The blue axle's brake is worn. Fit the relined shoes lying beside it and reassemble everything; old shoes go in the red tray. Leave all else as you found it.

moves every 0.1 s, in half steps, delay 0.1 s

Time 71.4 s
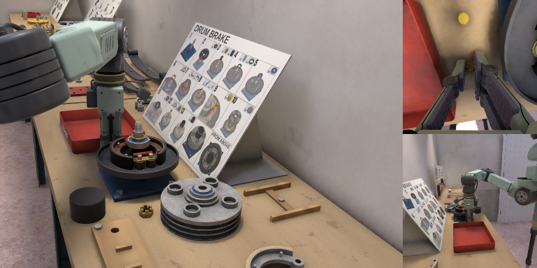C523 R453597454501600496525495403011e446534366

hold
hold
hold
R500476500
R500452500
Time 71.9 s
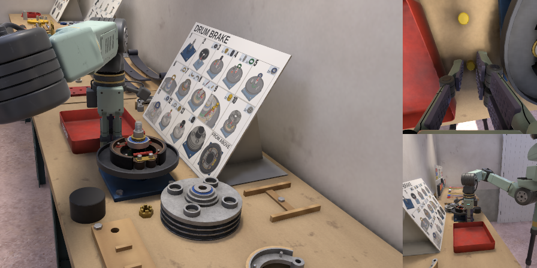C523 R453597454501600496525495403018e446534366

R500432500
R501422498500500500540
R505410491502496501540e486476496
R514406481502490501540
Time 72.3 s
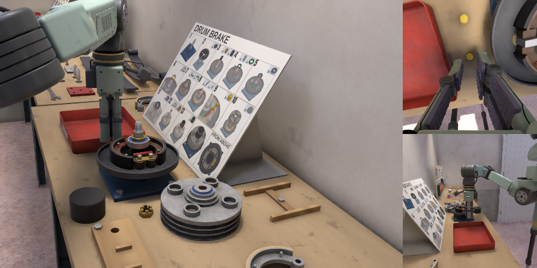C523 R453587454502600496525496403018e443528366

R530414462502486501540
R547426442502484501540
R559440428503484502540
R563454421503484502540
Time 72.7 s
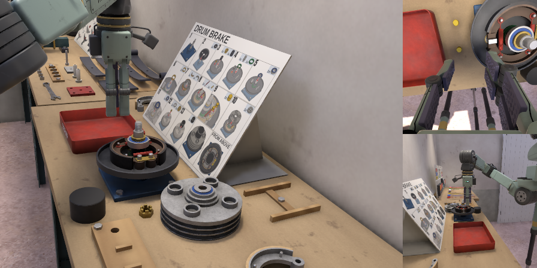C523 R458567447502600498533497406049e439526362

R556486429502486501540
R548516441502488501540e473508467
R528548466499492502540e480506476
R510564487498498499533
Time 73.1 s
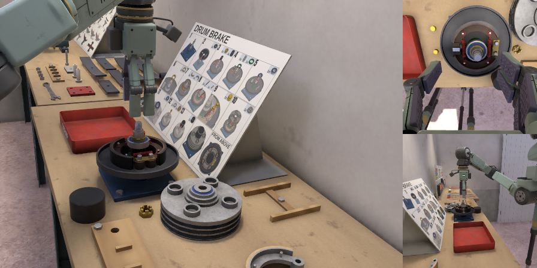C523 R470563432500600501543501410085e434530354

R501576498
R500576500
R500572500500500500500
R499564502
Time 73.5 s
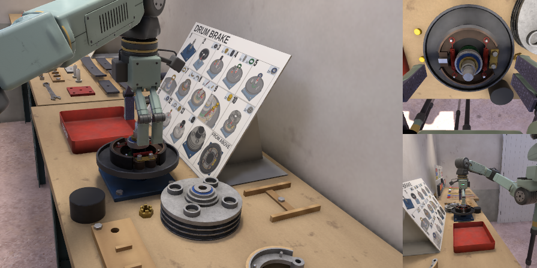C523 R471577431500600500544500410118e434535351

R500544500
R500524500
R500510500
hold
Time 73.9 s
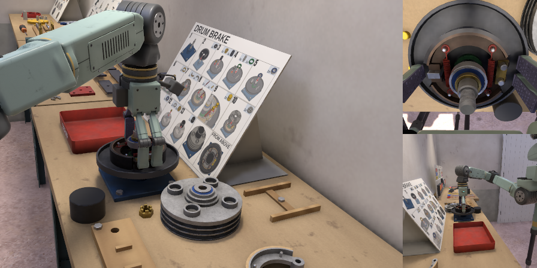C523 R471587431500600500544500410118e434539349

hold
R500500500500500500468
hold
hold
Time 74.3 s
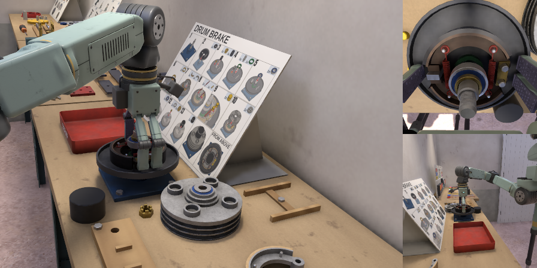C523 R471588431500600500544500410117e434539349

hold
hold
hold
hold
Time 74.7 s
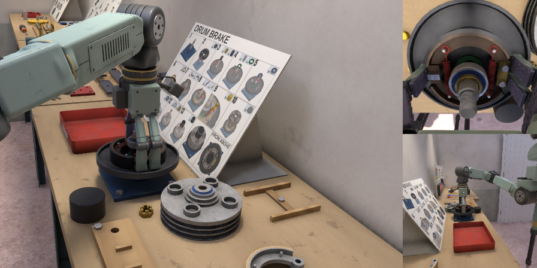C523 R471588431500600500544500410100e434539349

hold
hold
hold
R500492500
R500482500
